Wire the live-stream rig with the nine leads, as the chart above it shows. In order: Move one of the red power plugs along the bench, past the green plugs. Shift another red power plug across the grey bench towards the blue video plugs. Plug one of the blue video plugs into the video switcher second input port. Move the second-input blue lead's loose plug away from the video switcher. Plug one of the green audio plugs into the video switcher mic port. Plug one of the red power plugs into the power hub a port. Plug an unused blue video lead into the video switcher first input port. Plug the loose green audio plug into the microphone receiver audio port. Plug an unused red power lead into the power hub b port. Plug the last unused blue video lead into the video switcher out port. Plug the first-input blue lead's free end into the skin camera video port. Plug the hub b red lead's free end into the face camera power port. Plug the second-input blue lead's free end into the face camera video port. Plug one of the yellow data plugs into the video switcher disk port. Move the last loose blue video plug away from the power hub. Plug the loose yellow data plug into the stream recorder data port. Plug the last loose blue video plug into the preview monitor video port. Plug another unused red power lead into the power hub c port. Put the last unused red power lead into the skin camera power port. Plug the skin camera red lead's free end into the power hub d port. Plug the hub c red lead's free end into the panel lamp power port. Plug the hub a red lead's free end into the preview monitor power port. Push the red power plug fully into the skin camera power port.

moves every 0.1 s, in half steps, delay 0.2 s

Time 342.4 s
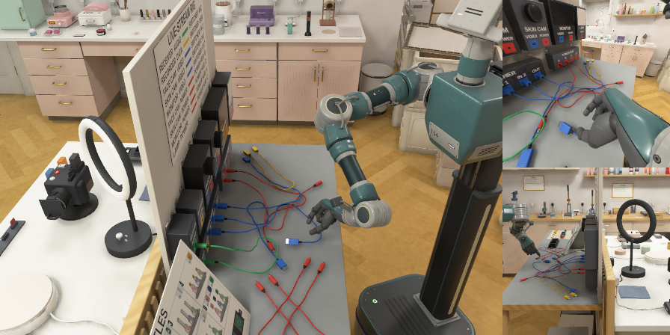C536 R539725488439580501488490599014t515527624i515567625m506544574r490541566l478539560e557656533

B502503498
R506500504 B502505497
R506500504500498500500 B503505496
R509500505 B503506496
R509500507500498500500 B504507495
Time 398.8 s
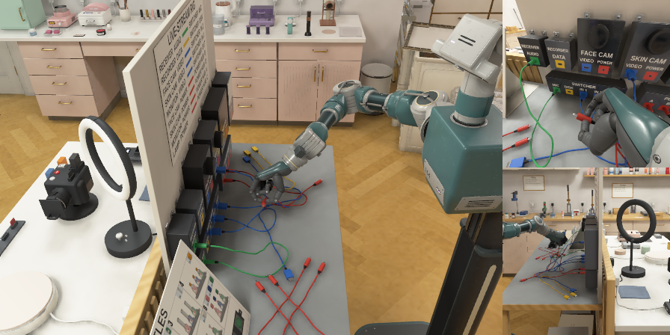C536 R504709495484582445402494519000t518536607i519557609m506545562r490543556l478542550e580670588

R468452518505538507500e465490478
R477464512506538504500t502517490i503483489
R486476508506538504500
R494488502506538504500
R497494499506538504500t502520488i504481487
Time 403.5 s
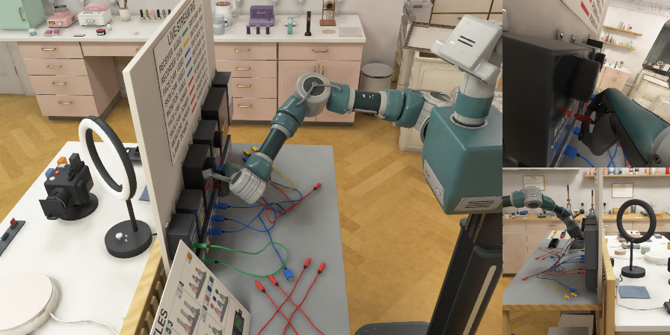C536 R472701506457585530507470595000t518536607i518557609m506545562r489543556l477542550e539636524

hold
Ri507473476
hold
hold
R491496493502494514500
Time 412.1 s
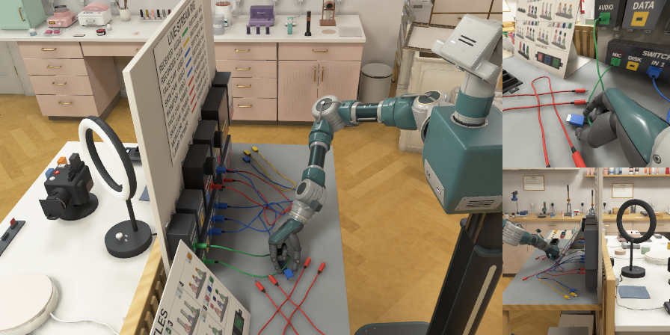C536 R520738460512580441402500479015t516525625i516568626m507543575r490540566l479539559e561676569

R503502497500502500500t499506500
R503502497500502500500t499506500i500493500
R504502498t499505500i500493500
Rt499501499
Rt499507498i501492498m500500499
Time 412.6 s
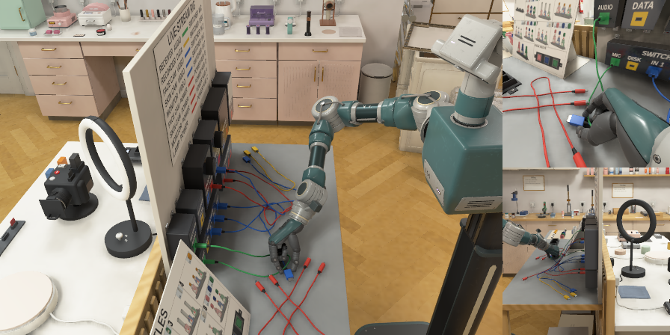C536 R520738459512580441402500480010t516529625i516563626m507543575r490540566l479539559e561676569

Rt500513497i502487496m500500497r500501498l500500498
Rt500515496i502486495r500500497
Rm500500497l501500497
Rm500500497r500500497
Rm500500497r500500497l501501498
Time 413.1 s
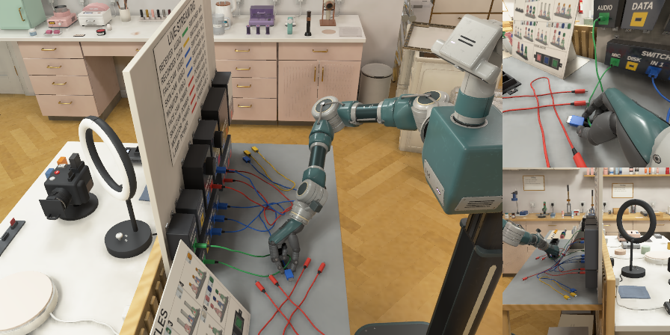C536 R520738459511580441402500481007t516530625i515560626m507543573r490540565l479539558e561676569

Rm500500497l500500498
Rt501519495i503482494m500500497r500500497l500500498
Rt502524492i505476490m500500497l500500498
Rt502525492m500500497r500501497l500501498
R502498499m500500497l500501498
R502494499m500500497r500501498l500501498
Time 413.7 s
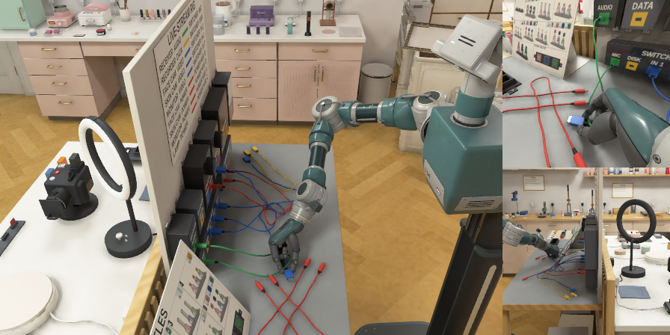C536 R520738459511580441402500481006t516531625i515560626m507544567r490540560l479540554e561676569

R504488498t501522492i504478491m500501498r500501498
R508482499500496500500t501516496i503484495m500501498l500501499
R515476500500490500500t500513497i502487496r500501499
R528476504500484500500r500502499
R544484508500474500500
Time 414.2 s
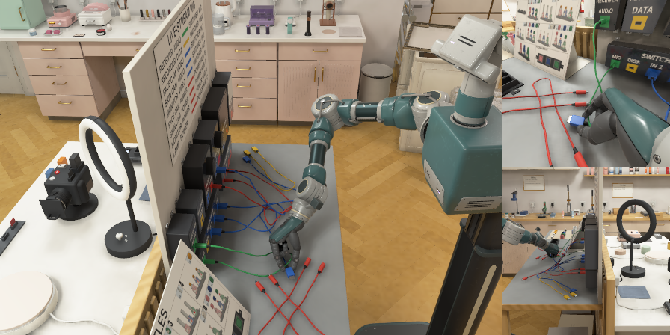C536 R521735460513580441402500479007t515531625i515560626m507545563r490541556l478542551e561675570

R551486518500470500500t501514496i502486496
R551480535500472500500
R546476548500478500500t501516495i503483494
R538476549499484498500t501515496i503484495
R524482538t501517495i503482494
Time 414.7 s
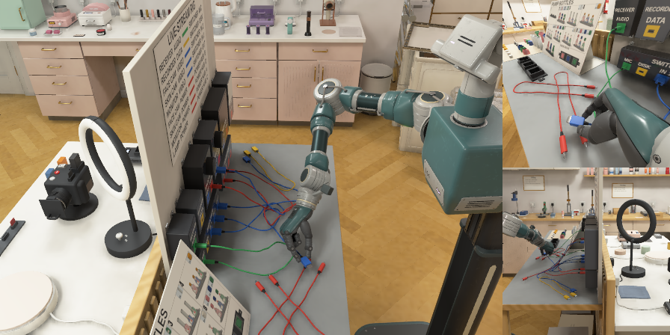C536 R531731464524580445409500460007t515531625i515561627m507545563r490543556l478542551e563664576

R510492518t502520494i503480493
R503500503502498499500t501514496i502486495r499500500
hold
hold
hold
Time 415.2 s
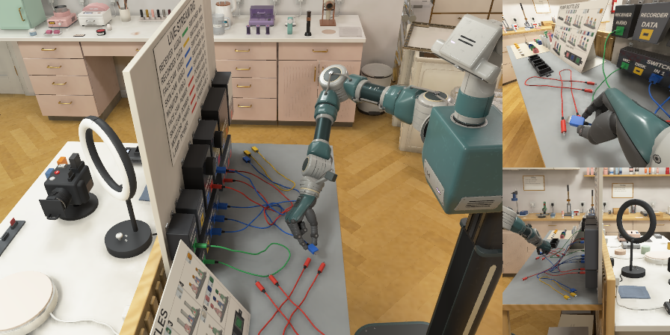C536 R536727473529580447412500453007t515531625i515560626m507545563r490543556l478542551e567654581

R502474499500504500500e504482505
R498452501500510500500e511474511
R491448504501520502500
R485456506501530502500
R482462510500536500500
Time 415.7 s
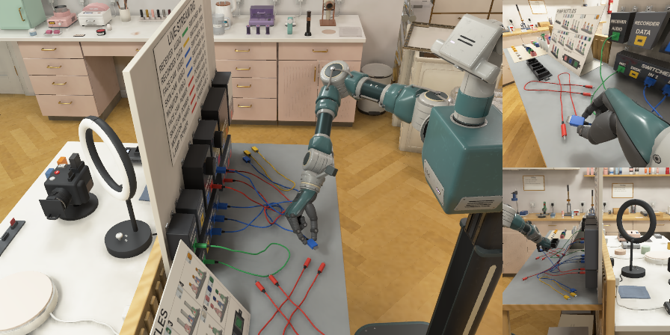C536 R535721473526580446410500457007t515531625i516560626m507545563r490543556l478542551e568651582

R480464510500540500500
R480466508500540500500
R480466508500538500500
R480466508501538502500
R482466508501538502500
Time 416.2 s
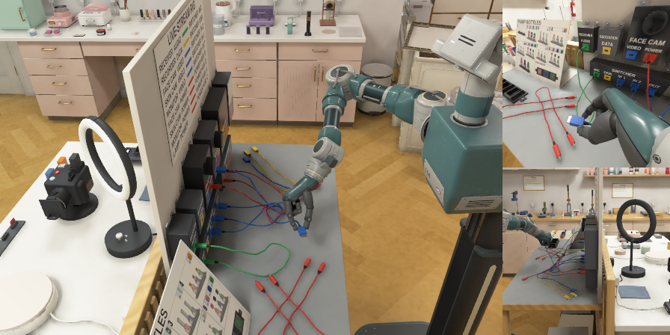C536 R529711476506580440401501490007t515531625i516560626m507545563r490543556l478542551e572656586

R483464505500538500500t501515496i502484495
R481464506500540500500t501514496i502486496e474494480
R481466506501540502500e469488478
R482466508501538502500t501516495i503483494
R481466506500538500500t501515496i503484495
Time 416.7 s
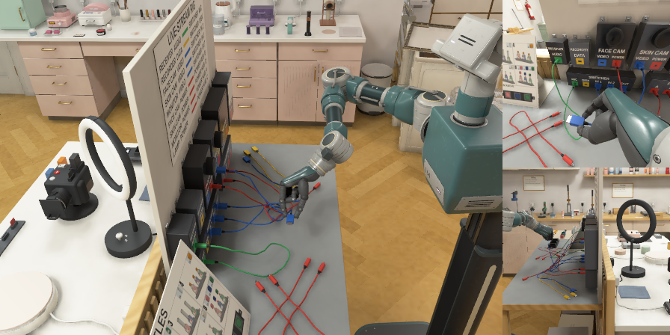C536 R522702479485580442403500526007t515531625i515560627m507545563r490543556l478542551e568656582

R481464506500538500500t501514496i502485495
R481466506500538500500t501516495i502483494
R481466506501538502500t501514496i502485495
R480466504503538501500t502516495i503483494
R480468504502540499500t501514496i502486495
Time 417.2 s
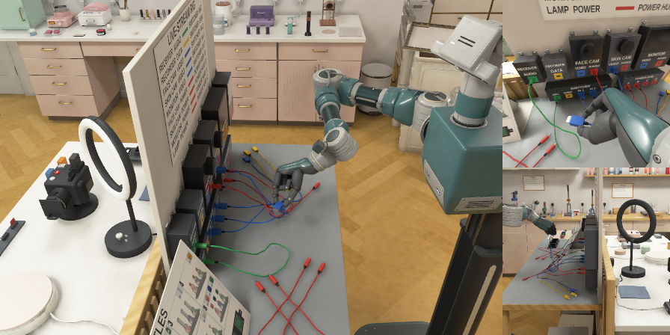C536 R516694481467580449416500554007t515531625i515560627m507545563r490543556l478542551e559653574

R480472504500540500500t502516495i503483494
R480476504500538500500t501514496i502486495
R480482504500538500500i502486496
R479488502501538502500
R479492502501538502500
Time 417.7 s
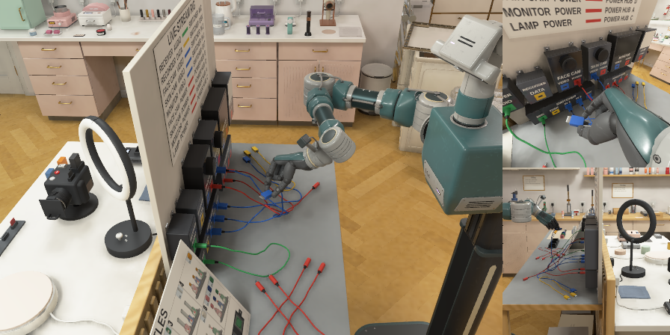C536 R509686484451580466443500582007t514531625i516560626m507545563r490543556l478542551e550651561

R477494503500538500500
R478498505502540499500e491344441
R478498505503540501500t502515496i503484495e495342435
R478502509501542502500e497404436
R478516505499540498500t502517495i503482494e493460442
